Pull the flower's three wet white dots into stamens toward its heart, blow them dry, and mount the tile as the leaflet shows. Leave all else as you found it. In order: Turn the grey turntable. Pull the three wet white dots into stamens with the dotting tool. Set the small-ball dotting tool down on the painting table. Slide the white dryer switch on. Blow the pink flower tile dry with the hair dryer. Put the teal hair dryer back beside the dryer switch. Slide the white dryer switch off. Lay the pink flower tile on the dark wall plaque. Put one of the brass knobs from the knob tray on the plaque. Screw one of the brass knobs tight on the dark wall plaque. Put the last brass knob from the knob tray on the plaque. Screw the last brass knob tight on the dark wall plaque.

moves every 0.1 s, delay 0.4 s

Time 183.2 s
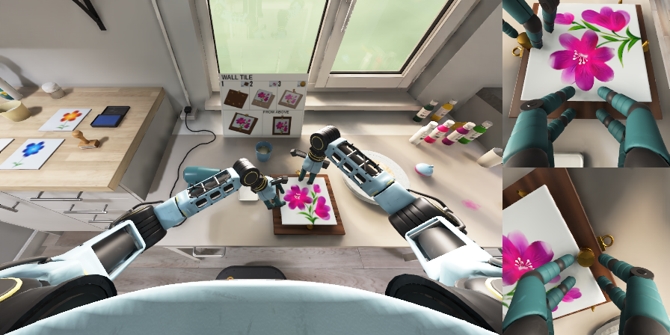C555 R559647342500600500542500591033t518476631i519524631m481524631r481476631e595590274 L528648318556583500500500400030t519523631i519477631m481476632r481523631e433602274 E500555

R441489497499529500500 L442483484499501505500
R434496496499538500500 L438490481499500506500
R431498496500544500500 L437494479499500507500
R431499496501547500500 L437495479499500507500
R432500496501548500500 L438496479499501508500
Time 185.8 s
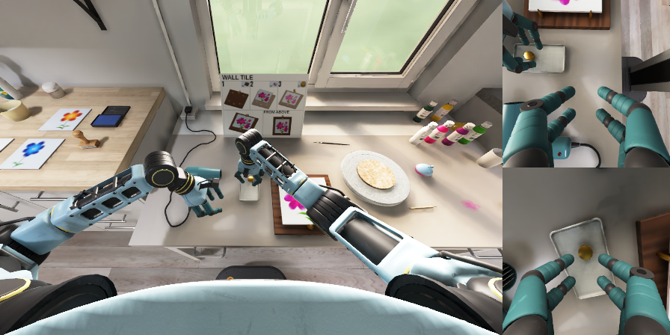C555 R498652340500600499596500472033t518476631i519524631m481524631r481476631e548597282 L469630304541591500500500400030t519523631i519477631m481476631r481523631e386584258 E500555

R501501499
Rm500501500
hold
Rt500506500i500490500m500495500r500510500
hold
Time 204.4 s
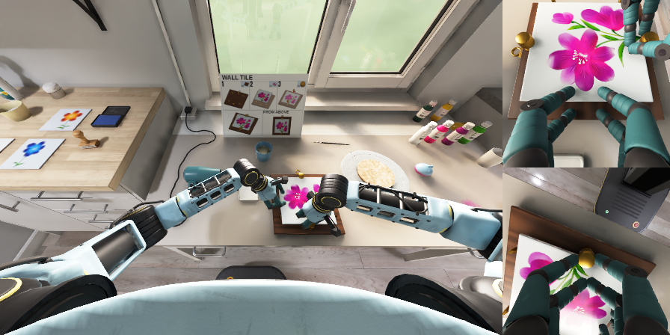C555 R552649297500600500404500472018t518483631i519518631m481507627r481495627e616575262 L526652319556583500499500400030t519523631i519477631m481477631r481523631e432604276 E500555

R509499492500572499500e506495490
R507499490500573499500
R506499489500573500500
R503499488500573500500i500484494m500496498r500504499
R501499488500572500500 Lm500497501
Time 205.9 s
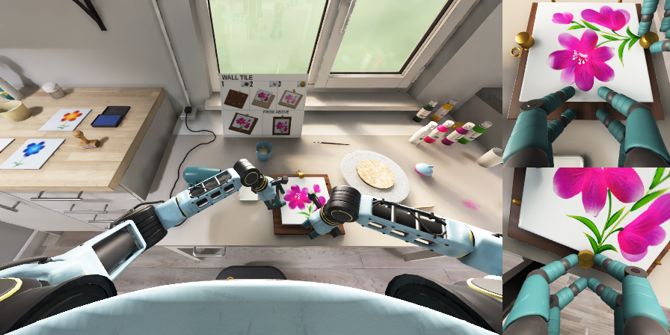C555 R554649288499600500595501532018t518482631i519517631m481508628r481495628e619577250 L526652319556583500499500400030t519523631i519477631m481477631r481523631e432604276 E500555

Rr500502499
Rm500497499
hold
Ri500486494m500496498r500503498 Lm500497502
R500499499500497500500t500505498i500493497m500498499r500502499
R501498499500493500500t500499500i500500501m500500499r500500501
R503498500500478500500t500498500i500502500m500502500r500498500
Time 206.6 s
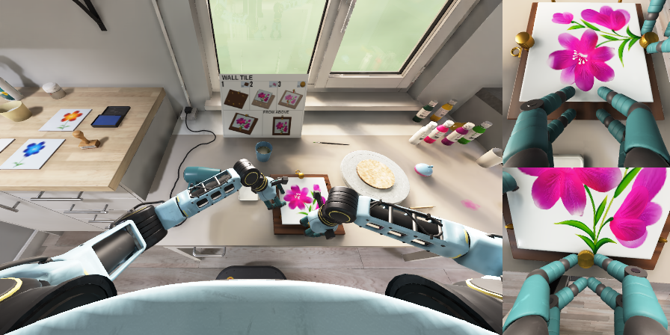C555 R553649288499600500600501509018t518482631i519517631m481508628r481494628e618579250 L526652319556583500499500400030t519523631i519477631m481477631r481523631e432604276 E500555

R506498502500457500500t500496500i500504500m500504500r500496500 Lm500496501r500505502
R509499504500438500500t500492499i500508499m500512501r500486501
R510499506500427500500t500493500i500508500m500513503r500485503
R509499508500424500500t500497500i500504500m500512503r500487503
R506499510500423500500r500492502 Lr500506502
R504500511500424500500m500504501r500495501
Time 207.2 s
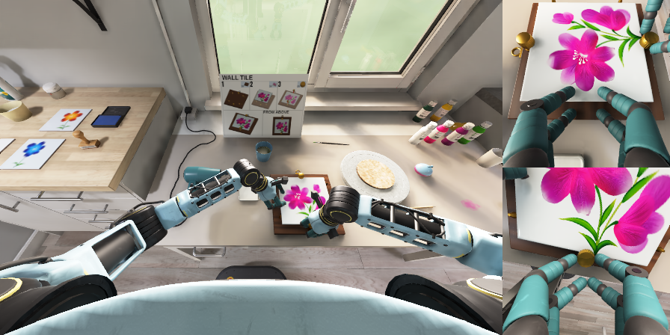C555 R554649288499600500595501530024t518480631i519520631m481510628r481493628e619577250 L526652319556583500499500400030t519523631i519477631m481477631r481523631e432604276 E500555

R501500512500424500500m500503500
R498500512500423500500r500498500
R495499512500423500500m500501500e496500514
R492499510500423500500e495500515
R490499509500424500500
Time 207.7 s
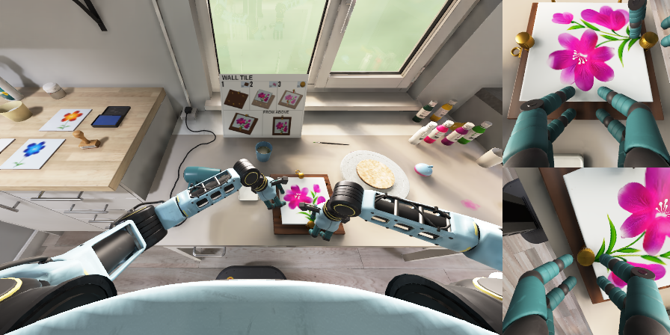C555 R558649292500600499519501598036t518474631i519526631m481524631r481477631e620574252 L526652319556583500499500400030t519523631i519477631m481477631r481523631e432604276 E500555

R489500506500424500500
R488500504500423500500
R487499501500423500500 Lr500507502
R487499499500423500500 Lr500507501
R488500496500424500500
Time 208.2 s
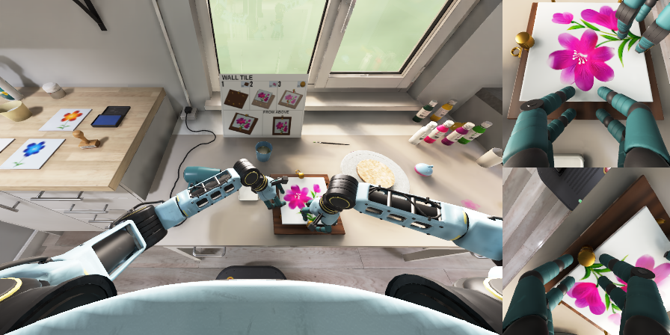C555 R556648296500600500421501561036t518474631i519526631m481525631r481475631e618574257 L526652319556583500499500400030t519523631i519477631m481477631r481523631e432603276 E500555

R489500493500424500500
R490500491500423500500
R492499489500423500500
R495500488500423500500e503491504
R498500487500424500500
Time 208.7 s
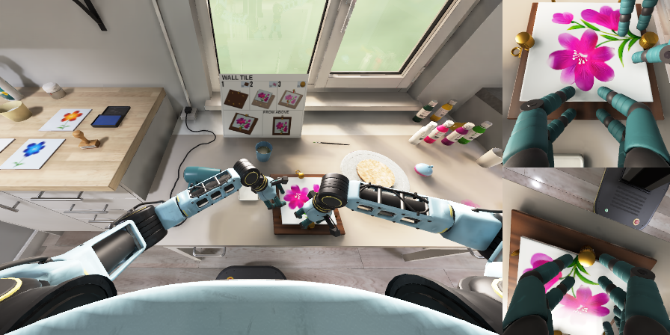C555 R551648297501600500410501457036t518474631i519526631m481525631r481475631e616575262 L526652319556583500499500400030t519523631i519477631m481477631r481523631e432604276 E500555

R502500487500424500500
R504500488500424500500
R506500490500432500500
R505500493500447500500 Lm500496501
R503500496500466500500
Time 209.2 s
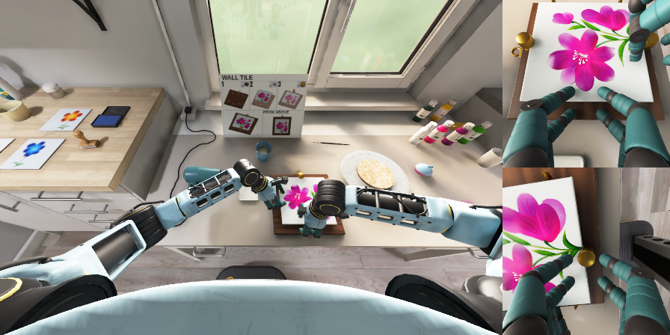C555 R548649293500600501499501400036t518474631i519526631m481525631r481475631e616573264 L526652319556583500499500400030t519523631i519477631m481477631r481523631e432604276 E500555

R501500498500483500500
hold
Lm500495501
Lr500506502
hold
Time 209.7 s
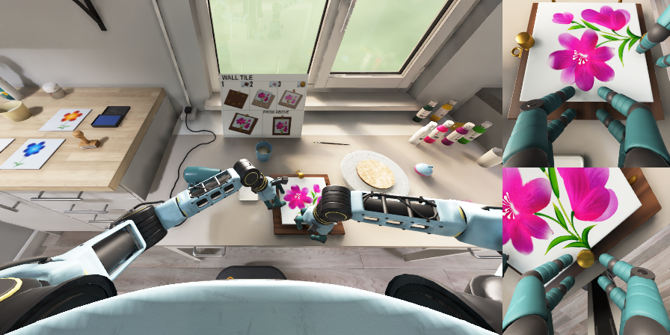C555 R550649289499600501577501436036t518474631i519526631m481525631r481475631e618569262 L526652319556583500499500400030t519523631i519477631m481477631r481523631e432604276 E500555

Rt500506500i500494500m500494500r500506500
R500500500t500503500i500498500m500498500r500502500
R500501500500501500500t500505499i500492498m500493498r500508498
R499501501500509500500t500505500i500495500m500495500r500505500 Lr500507502
R497500502500521500500 Lm500496501
R495500504500540500500t500499501i500497501r500503501
R494500507500556500500t500498500i500501500m500496500r500503500
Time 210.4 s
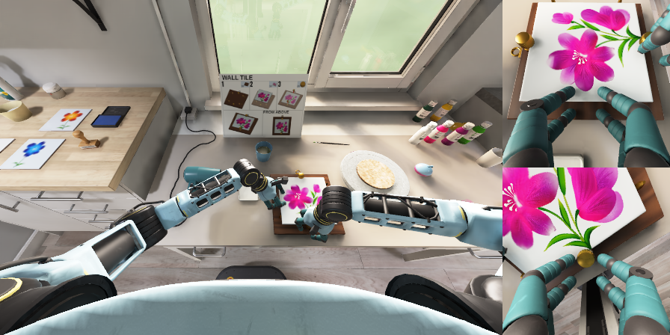C555 R550649289499600501580501441029t518478631i519523631m481522631r481478631e618569262 L526652319556583500499500400030t519523631i519477631m481477631r481523631e432604276 E500555

R494500509500566500500t500504499i500496499m500496499r500504499
R496500511500570500500t500509497i500489496m500491496r500509496
R498500511500571500500t500513496i500483494m500486494r500514494
R501499512500572500500e497505502
R503499511500572500500i500483493
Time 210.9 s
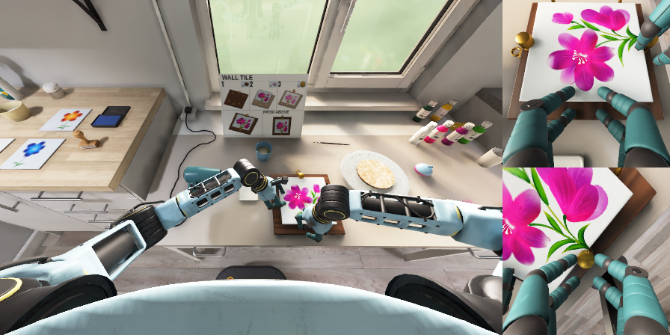C555 R549649290500600501553501415023t518480631i519519631m481517631r481484631e617571263 L526652319556583500499500400030t519523631i519477631m481477631r481523631e432604276 E500555

R506499510500572500500
R508499508500571500500m500496499
R509499507500571499500
R510499504500571499500 Lr500508502
R511499502500572499500
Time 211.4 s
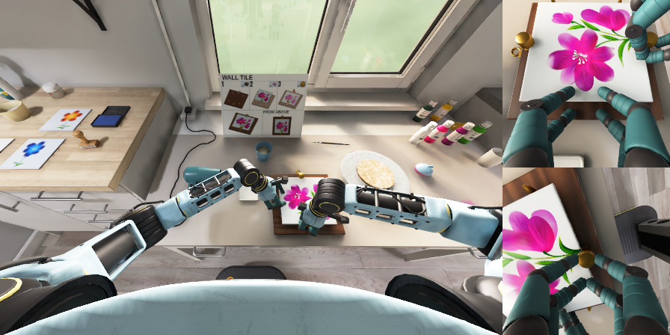C555 R549649295500600500455500411018t518483630i519518631m481506627r481494627e615574264 L526652319556583500499500400030t519523631i519477631m481477631r481523631e432604276 E500555

R512499500500572500500
R512499498500572500500
R511499495500571500500
R509499493500571499500e506495490
R508499492500571499500
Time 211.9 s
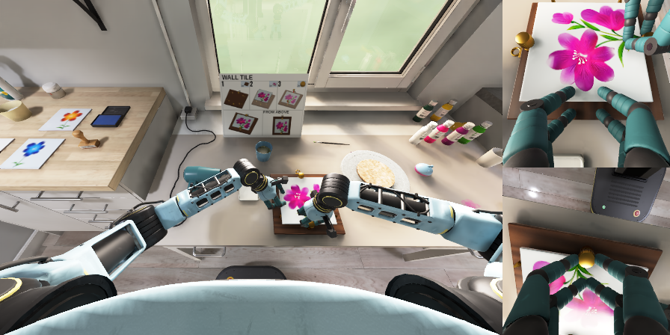C555 R552649297501600500400501492019t518483630i519518631m481506627r481494627e616575261 L526652319556583500499500400030t519523631i519477631m481477631r481523631e432603276 E500555

R506499490500572500500
R504499489500572500500
R502499488500572500500
R499499488500571500500
R497499489500571500500
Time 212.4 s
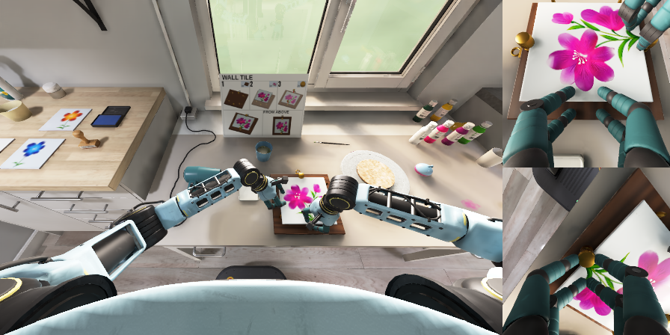C555 R557649295500600499442501582019t518483631i519518631m481506627r481494627e618574256 L526652319556583500499500400030t519523631i519477631m481477631r481523631e432603276 E500555

R494499490500571500500
R493499491500572500500
R491499493500572500500e497508498
R490499495500570500500e496509499
R490499497500558500500 Lm500497501
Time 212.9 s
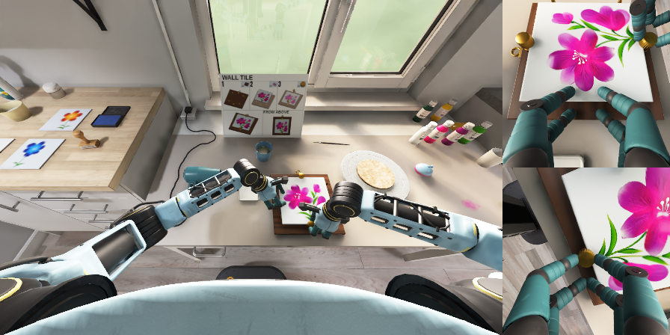C555 R557649291500600499541501591019t519483631i519518631m481506627r481494627e620574252 L526652319556583500499500400030t519523631i519477631m481477631r481523631e432604276 E500555

R493499499500544500500
R495499499500526500500
Lr500508502
Rt500508497i500489496m500501500r500500501
Rt500505499i500493498m500504502r500496502
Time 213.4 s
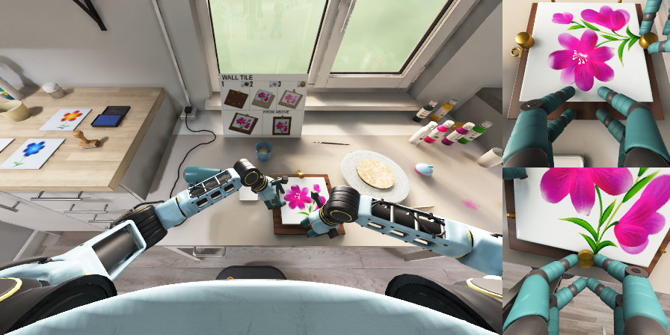C555 R554649288499600500599501515019t518482631i519517630m481506627r481494627e618578250 L526652319556583500499500400030t519523631i519477631m481477631r481523631e432603276 E500555

hold
R500499500
hold
Rt500504499i500494498
R500499500500496500500t500502500i500498500r500501500
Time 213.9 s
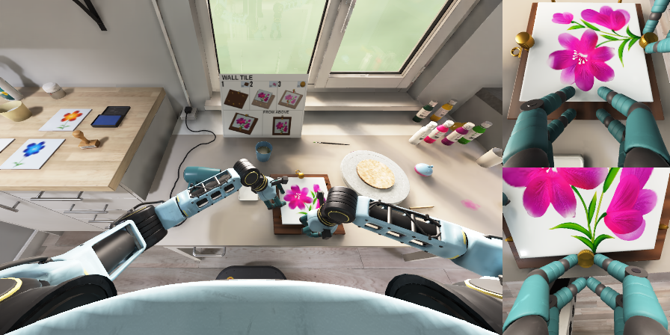C555 R552649288499600500600501492019t518482631i519517631m481508628r481493628e617580250 L526652319556583500499500400030t519523631i519477631m481477631r481523631e432604276 E500555

R502499500500488500500t500499500i500501500r500499500 Lm500496502r500509502
R505498500500468500500t500497500i500503500m500503500r500497500
R508499501500449500500t500495499i500505499m500505500r500495500
R509499502500434500500t500492499i500508500m500512501r500488501 Lm500496501r500508502
R510499504500429500500t500495500i500505500m500512502r500488502
R509499507500427500500t500498500r500490502
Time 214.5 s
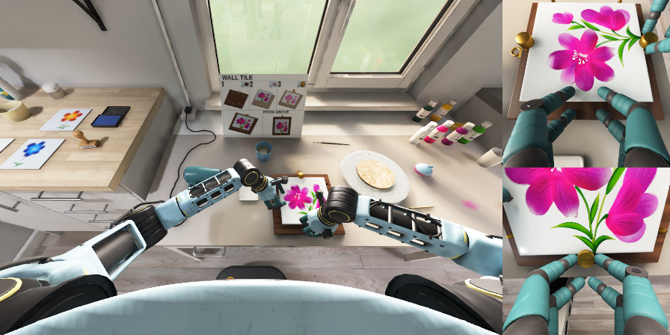C555 R553649288499600500600501500022t518480632i519519631m481510629r481490629e618579250 L526652319556583500499500400030t519523631i519477631m481477631r481523631e432604276 E500555

R507499509500427500500m500506501
R504499511500427500500r500497501 Lm500495501
R502500511500427500500
R499500511500427500500e498497511
R497499511500427500500r500499500
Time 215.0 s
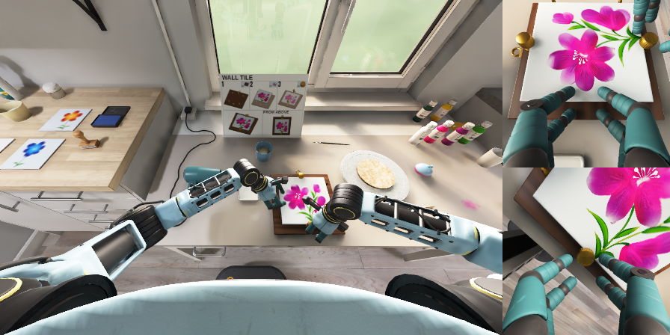C555 R557649290500600499559501581036t518474631i519525631m481523631r481477631e619575251 L526652319556583500499500400030t519523631i519477631m481477631r481523631e432604276 E500555

R495499511500427500500
R492499510500427500500
R491500508500427500500
R489500506500427500500
R488500503500427500500
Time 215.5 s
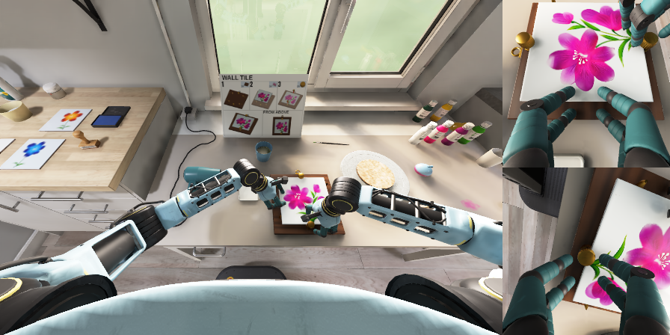C555 R557649295500600499459501591035t518474631i519525631m481525631r481475631e619574254 L526652319556583500499500400030t519523631i519477631m481477631r481523631e432604276 E500555

R487499501500427500500
R488499498500427500500
R488499496500427500500
R489500493500427500500
R490500492500427500500e499495508
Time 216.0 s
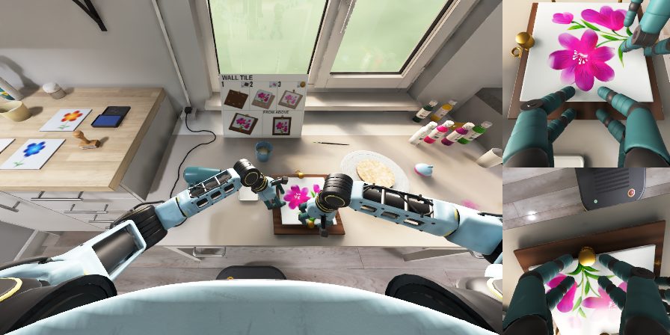C555 R553649298501600500400501509035t518474631i519525631m481525631r481474631e617575259 L526652319556583500499500400030t519523631i519477631m481477631r481523631e432604276 E500555

R493500490500428500500
R495500489500428500500
R498500488500428500500 Lr500508501
R500500488500427500500
R503500488500427500500 Lm500495500
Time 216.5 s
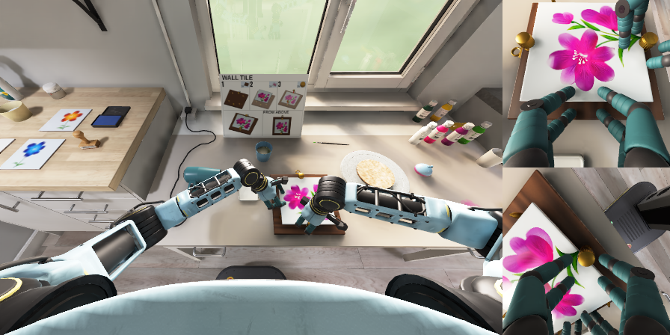C555 R549649296500600501443501418035t518474631i519525631m481525631r481474631e615575263 L526652319556583500499500400030t519523631i519477631m481477631r481523631e432604276 E500555

R505500489500429500500
R505500492500442500500 Lm500494501
R504500495500457500500 Lr500508502
R502500497499476500500
hold
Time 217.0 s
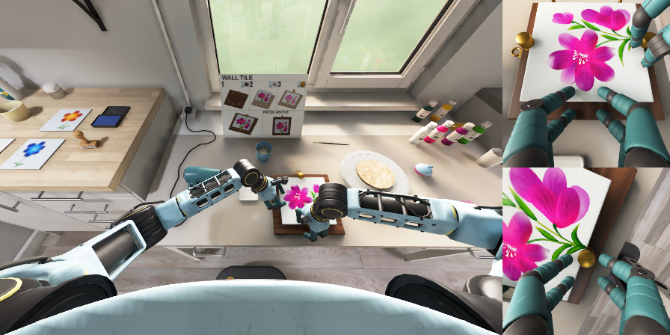C555 R549649291500600501543501410035t518474631i519525631m481525631r481474631e616572263 L526652319556583500499500400030t519523631i519477631m481477631r481523631e432604276 E500555

R499500499500497500500
Lm500495502
Lr500508503
hold
R500500500t500512500i500489500m500489500r500511500
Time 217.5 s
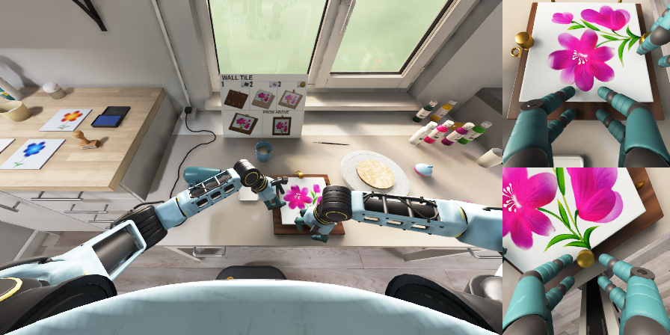C555 R550649289499600500580501441035t518474631i519525631m481525631r481474631e618570262 L526652319556583500499500400030t519523631i519477631m481477630r481523631e432604276 E500555

Rt500503499i500495499m500495499r500505499
Rt500503500i500497500m500496500r500504500
Rt501500500i500495500m500495500r500505500
Rt500499500i500496500m500496500r500504500
Rt500499500i500496500m500496500r500505500
